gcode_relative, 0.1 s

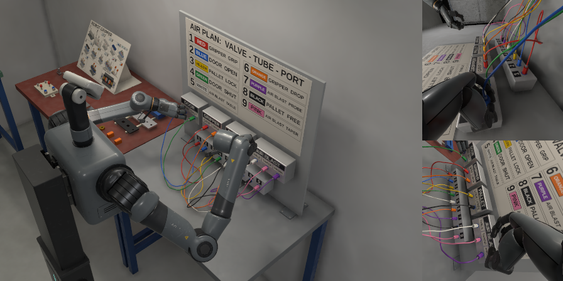R 570 -221 335, 38 -27 -89, 73 67 11, 9, tips 17 29 108, 26 64 109, 6 44 75, -13 40 67. L 636 299 207, 85 6 -52, -19 96 -19, 0, tips 16 -37 106, 24 -51 106, 6 -45 62, -14 -43 56. Base. Camera -334 -1164 1485, 47 61 -63, 79 -61 0

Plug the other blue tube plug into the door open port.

T1 G91 G1 X0.0 Y0.0 Z0.0 A0.0 B0.0 C0.0 S8.7
T2 G91 G1 X0.6 Y0.5 Z-1.0
